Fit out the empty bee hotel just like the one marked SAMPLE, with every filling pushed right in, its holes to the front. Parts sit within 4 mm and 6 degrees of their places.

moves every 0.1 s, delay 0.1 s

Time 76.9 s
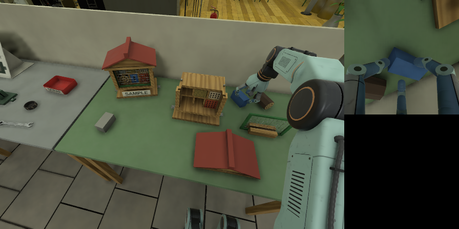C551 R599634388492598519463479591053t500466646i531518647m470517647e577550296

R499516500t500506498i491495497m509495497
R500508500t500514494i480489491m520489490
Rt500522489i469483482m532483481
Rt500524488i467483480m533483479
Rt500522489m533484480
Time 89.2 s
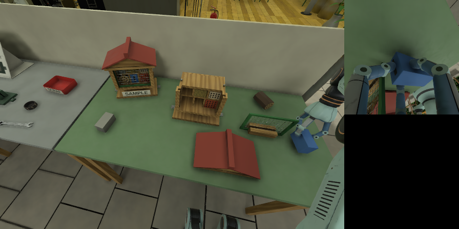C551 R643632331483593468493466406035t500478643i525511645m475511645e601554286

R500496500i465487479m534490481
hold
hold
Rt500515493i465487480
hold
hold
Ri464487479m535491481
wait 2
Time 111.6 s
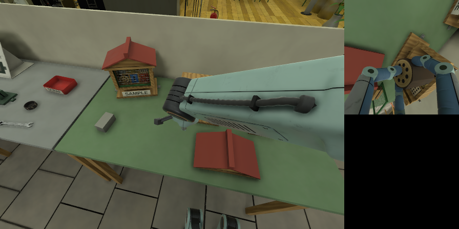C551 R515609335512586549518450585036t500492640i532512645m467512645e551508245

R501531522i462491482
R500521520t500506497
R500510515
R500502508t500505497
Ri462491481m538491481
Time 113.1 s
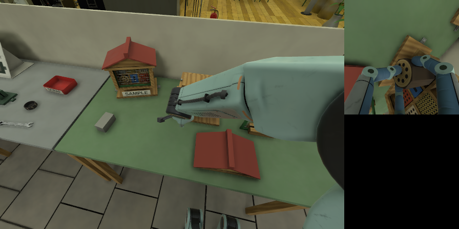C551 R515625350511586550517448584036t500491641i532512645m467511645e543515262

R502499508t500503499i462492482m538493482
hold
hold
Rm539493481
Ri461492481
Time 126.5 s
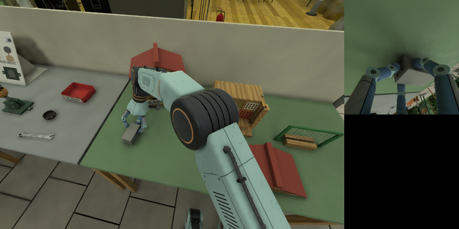C551 R458641346476593472473466410039t500488647i529517648m468517647e517555294

R500500500t500517490m527486488
Rt500515491i475488488
Rt500514492i474489488m526489489
Rm526490489
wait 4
Ri474490488m527491489
hold
hold
R501499500
Rt500513493i473490488
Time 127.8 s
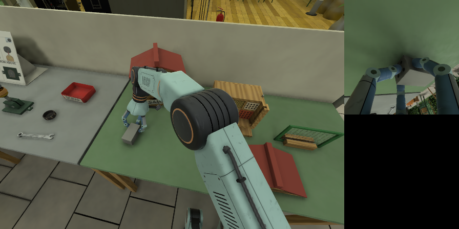C551 R458641346476593472473466410033t500491644i529515646m470515646e517555294

hold
Rt500512493m528491489
R500498500
R500488500
R500479500i472490487m528491488
R500476500
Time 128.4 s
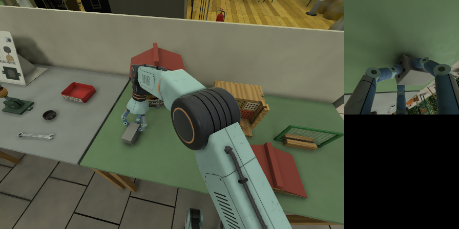C551 R458638346476593472473466410033t500492644i529516646m470516646e517554294

R500479500t500512493i470489486m530490486
R500488500t500514492i467488483m533488484
R500496500t500517490i464486480m536486481
Rt500517489i463485478m538485479
R500499500
R501499499t500516490i462485478
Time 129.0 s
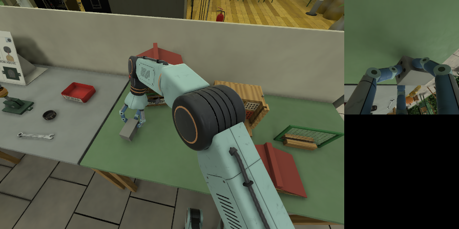C551 R458631346477593473473467410033t500493644i528516646m471516646e518551292

R507498497499506501500
R514496495499513501500
R523493492499520500500
R528491490499525500500
R530490488499527500500t500515491m539485478
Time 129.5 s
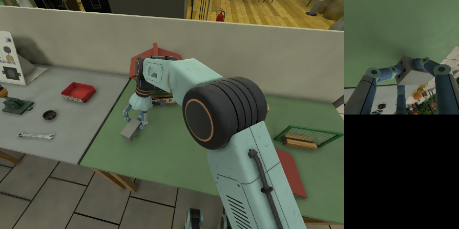C551 R464630344471593477457466417033t500493644i528516646m471516646e524542288

R532491488499529500500
R532491488499529500500
R531491488499528500500
R530491488499528500500t500514492i462486478
R530491488499528500500
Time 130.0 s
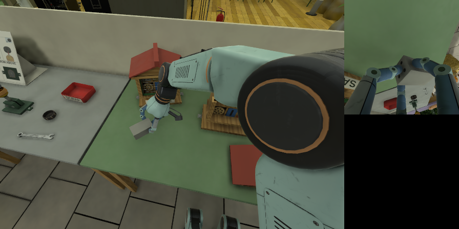C551 R480625338463593494421465451032t500493644i528516646m471516646e538524275

R530490488499528500500
R531490488499528500500
R530491488499528500500
R530492488499528501500
R529491488500528501500t500513493i461486478m539486478
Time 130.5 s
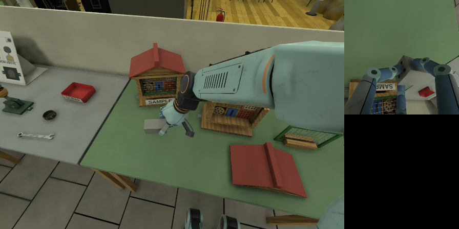C551 R497621332464593513407464500033t500493644i528516646m471516646e548513259

R529491488500528500500
R530491488499528500500
R529491489499528501500i461487478m538487479
R528491489500528501500
R529491489500528500500
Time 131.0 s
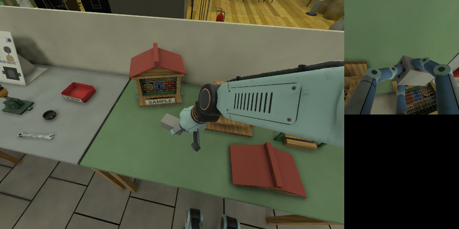C551 R514616327475592529420463548033t500493644i528516646m471516646e554507242

R529491489500529500500
R529491489500529500500t500512494m539487479
R529491489500529501500
R530491489500529501500
R529492489500529500500
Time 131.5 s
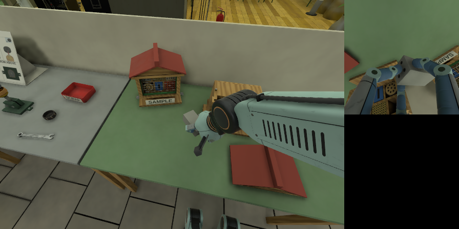C551 R530612321493592538457462582033t500493645i528516646m471516646e558505229

R529492489500529500500
R529491490500528500500
R527492493500526500500
R521495504500521499500t500511494i461488478m539488479
R515498516500514499500
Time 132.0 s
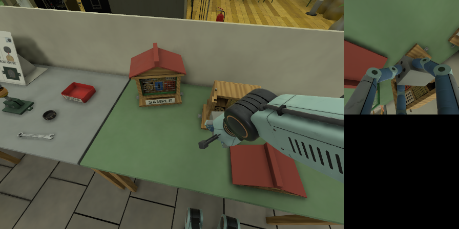C551 R546608315512592537504462592033t500493645i528516646m471516646e560504221

R509500524501507499500
R505501525
R503500521
R503499517500500500500
R502499509t500510495m539489479
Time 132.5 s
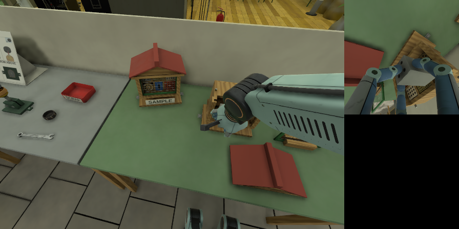C551 R551608326518592535516462591033t500493645i528516646m471516646e557505231

R500499503501500500500
hold
Rt500509495i461489478
hold
R497500503
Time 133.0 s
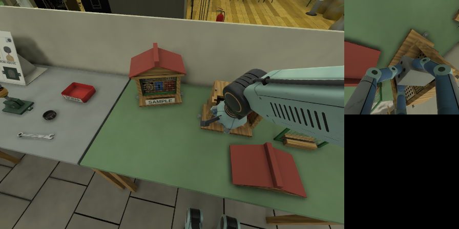C551 R552607329517592535516462591033t500492645i528516646m471516646e557505233

R494500506499500500500
R493500508498500500500
R494500507
R497500506t500508496m539490479
R500499506500500500500
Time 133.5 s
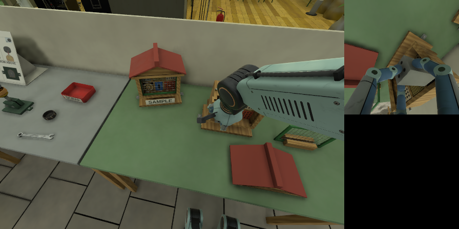C551 R549608331518593533516464592033t500492645i528516646m471516646e556506237

R502499507
R502500509
R502500511
R502499511t500507496
R502499507
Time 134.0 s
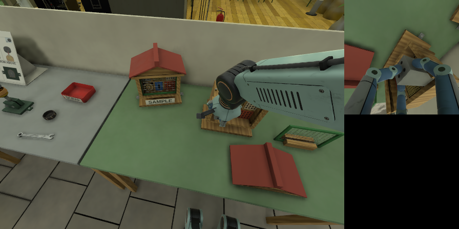C551 R550608336517593533516464592033t500492645i528516646m471516646e555507241

R501499502
Rm540490479
hold
Rt500493500i481496492m519497493
Rt500491498i511506500m489506500
Rt500491498
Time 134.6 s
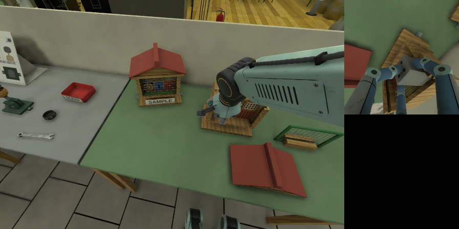C551 R550608338517593533516464592034t500491644i528516646m471516646e555507243

Rt500491497i511509500m488508500
R500501500t500483502i508505500m493504500
Rt500479503i501501500m501500500
Rt500483504i498499501m504498501
Ri494498502m505498501
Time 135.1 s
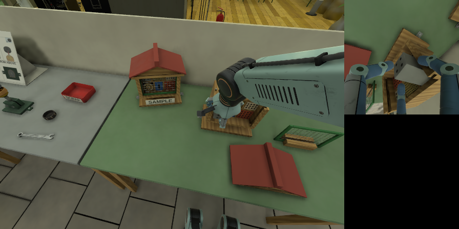C551 R550608338517593533516464592063t500474643i539522646m459523646e555507243

Ri492497502
Ri496499500m502499500
Rt500499500i500500499
Rt500498500i503501499
hold
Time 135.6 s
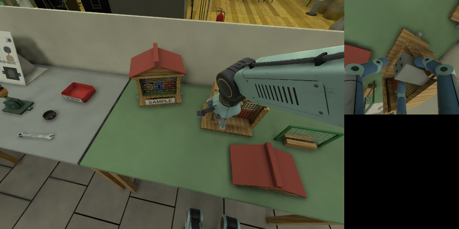C551 R550608338517593533516464592063t500461646i533520647m464520647e555507243

R500500498
R498500490
R495500481
R491501476503500501500
R487502478507499502500
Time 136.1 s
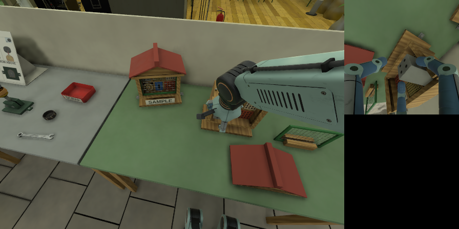C551 R549608334518593534516464592066t500459646i535521647m464520647e555506239

R483504485512499502500
R482505493516499503500
R485505501514498504500
R491503508508498503500
R498502516504499501500
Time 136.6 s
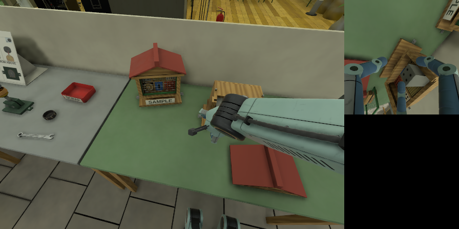C551 R541609328513584553516445582066t500459646i535521647m464520647e558505230

R503501522
R505500524
R506500526m499505501
R506500526m498509501
R505499525m498510501
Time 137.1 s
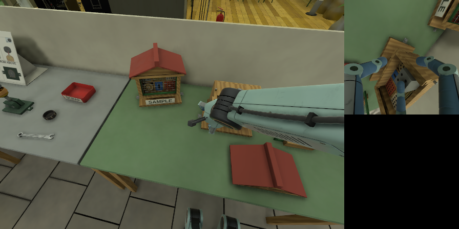C551 R542610339512582556516443580065t500459646i535521647m465519646e556506238

R504499521m498507501
R504500517m499502500
R503499513m499496500
R502500509m500492499
R501500505m501490498
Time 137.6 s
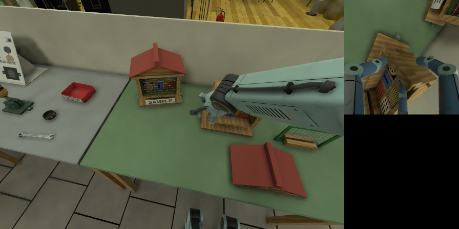C551 R544610349512582556516443580068t500459646i535521647m463525647e554508246

Rm502493498
Rm502499499
Rm500504501
R500500498t500505501i495497500m506503502
R498500490t500511500i489494500m510498501
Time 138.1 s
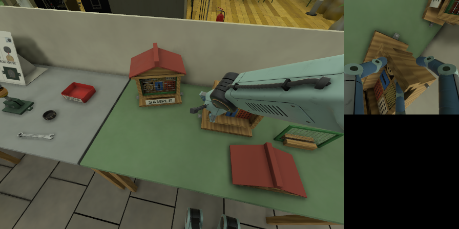C551 R544610351512582556516442580064t500459646i535521647m465516645e554508247

R496500480t500512500i490494500
R495499468t500506499i493496498m507496498
R496500461499500500500t500503500i497498500m503499500
R508500466497500501500t500507498i491495497m509495497
R522500474495500501500t500499500i501500500m499501500
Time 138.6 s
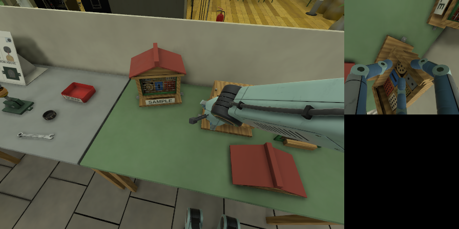C551 R543610338512582556516442580042t500470646i525514646m475514646e556506237

R532500481494500501500t500507498i491495497m509495497
R537500483493500501500t500497502i504502502m496502502
R538499485493500501500t500498501
R539499485492500501500i505503502
R545499485491501501500
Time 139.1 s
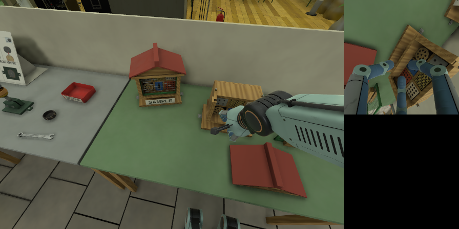C551 R559610326509587548517452586037t500473646i522513646m478513646e556504226

R550499485491500501500
R557499487490500501500
R564499490489500501500
R567500495488500501500
R568500500488501501500
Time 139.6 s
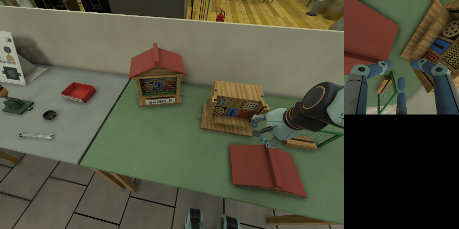C551 R587609319506595532519467593041t500471646i525514647m475514647e553505231

R567500506489501501500
R566500510489500501500
R566500513489500501500
R563501515490500501500
R555501514491501500500
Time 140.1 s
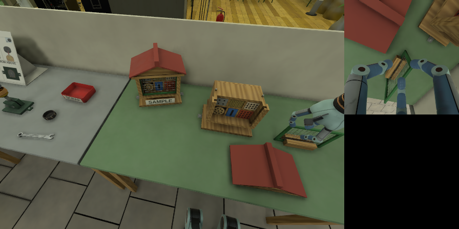C551 R623608322501599512520488597041t500471646i525514647m475514647e570513253

R545501512493501500500
R530500508495500500500
R519500505497500500500
R509500502
hold
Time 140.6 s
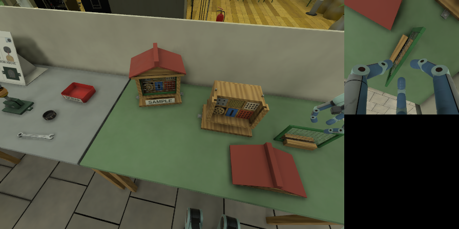C551 R645609327499600500520500598041t500471646i525514647m475514647e586525266

R500500500500500499500
hold
R500502501t500505500i495497500m505498500
R499512502
R499522502500499500500t500505500m505497500
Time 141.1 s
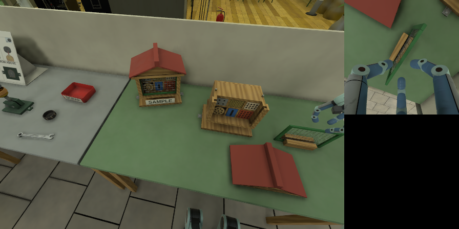C551 R645609327500600500520500598040t500472646i524514647m476514647e587525267

R500523502t500505500i495497500m505497500
R500519501t500505500i495497500m505497500
R500512500t500505500i495497500m505497500
Rt500505500i495497500m505497500
Rt500505500i495497500m505497500
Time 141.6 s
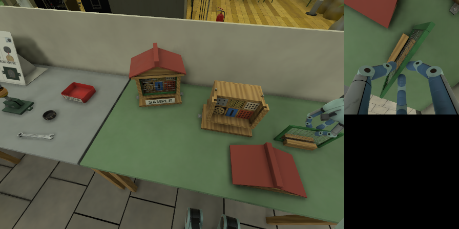C551 R645619328500600500520500598022t500480646i516509647m484510647e588527269

Rt500505500i495497500m505497500
Rt500505500i495497500m505497500
Rt500499500i495497500m505497500
Rt500499499i494496499m501499499
Rt500499499i494496499
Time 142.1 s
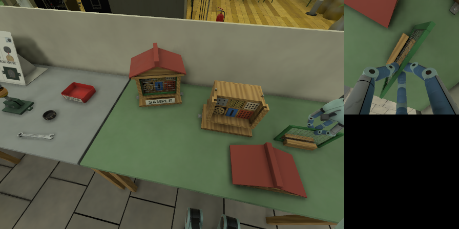C551 R645619328500600500520500598010t500485647i510507648m490507648e588527269

Rt500506498i494496496m506496496
Rt500515494i486491489m516490490
Rt500522489i478486481m524486483
Rt500522488i476485480m524485482
Ri477485481m523486482
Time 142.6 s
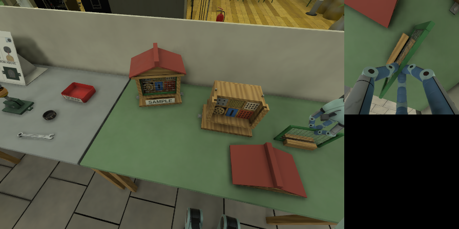C551 R645619328500600500520500598002t500486646i505504646m494504645e588527269

Rt500521488
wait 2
R500488500
R500478500
R499476500
R499481500
R500488500
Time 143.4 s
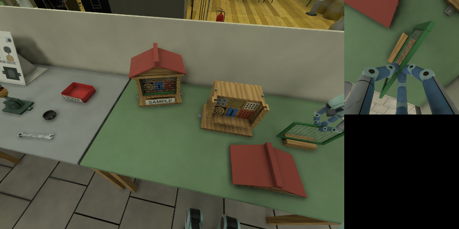C551 R645613328500600500520500598002t500486646i505504646m495504645e587526268

hold
hold
hold
R493492499
R484483498
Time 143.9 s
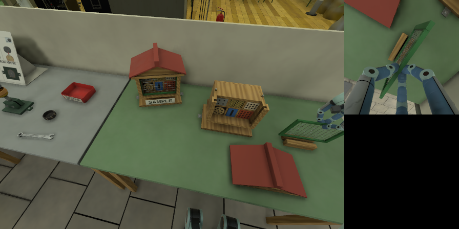C551 R645609328500600500520500598002t500486646i505504646m495504645e587525267

R473472496
R466464496499500500500
R462460495
R461459495
R461458495
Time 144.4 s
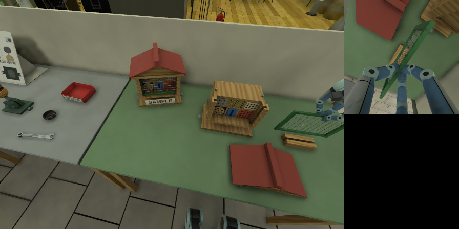C551 R628591326501600500519500598002t500486646i505504646m495504645e576517260

R461460496
R460463498
R459466502499501501500
R459473507
R460481511
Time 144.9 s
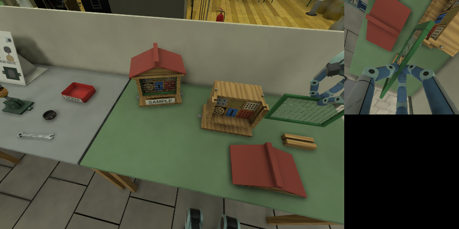C551 R606571325501600499520501598002t500486646i505504646m495504645e564510250

R461487515
R463493518
R466498520499500500500
R469501520
R469502520500500501500
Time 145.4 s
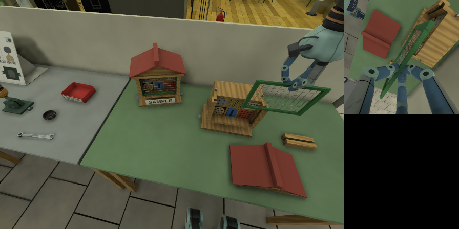C551 R586566334502600498520502598002t500486646i505504646m495504645e561510251

R470502520
R470502520
R471503520
R477502516
R484502511
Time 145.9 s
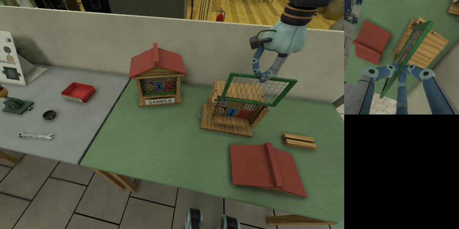C551 R572567344501600498520502598002t500486646i505504646m495504645e559514259

R493501505
R498500501
hold
hold
R501505501498500500500
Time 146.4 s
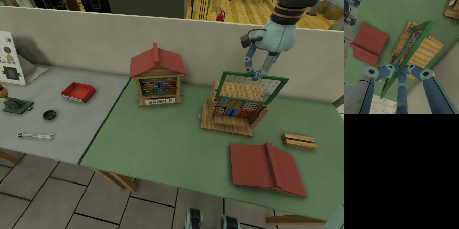C551 R567567346501600498520502598002t500486646i505504646m495504645e558515262

R502510502497500501500
R502508502
hold
hold
hold
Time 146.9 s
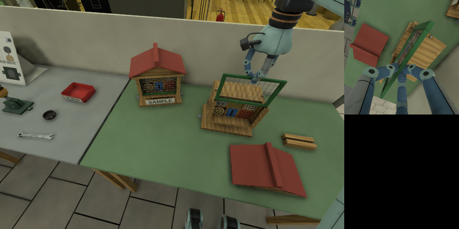C551 R568570347500600495520505598002t500486646i505504646m495504645e559516264

hold
R500501500
hold
R500502500
R500503500
R500504500
